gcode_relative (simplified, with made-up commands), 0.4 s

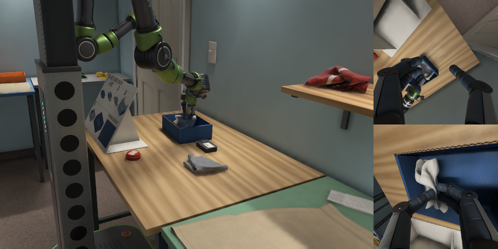R 467 94 87, 2 35 -94, -7 -94 -35, 0, tips 0 -8 142, 12 9 145, -12 8 144. L 376 309 337, 0 0 -100, 76 66 0, 54, tips 0 36 146, 12 -35 147, -12 -35 146. Base. Camera -278 -1198 537, 48 82 -32, 87 -50 3

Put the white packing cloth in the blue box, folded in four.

T1 G91 G1 X-2.1 Y-19.7 Z-18.3 A2.0 B0.1 C0.0 S0.0
T2 G91 G1 X0.0 Y0.0 Z0.0 A0.0 B0.0 C0.0 S54.8
